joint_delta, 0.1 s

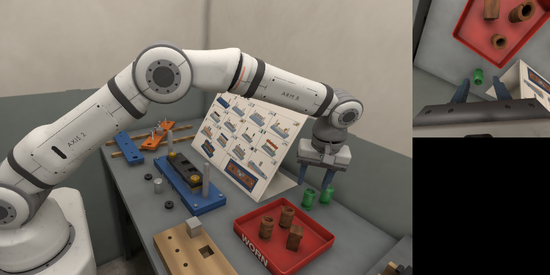R joints 24 46 61 9 69 -67, 711 -251 118, 12 10 -99, -65 76 0, 50. Torso joints 410. Base. Camera 187 -529 490, 48 76 -44, 85 -52 4

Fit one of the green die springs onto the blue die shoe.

R492540430508507594500 B500500500
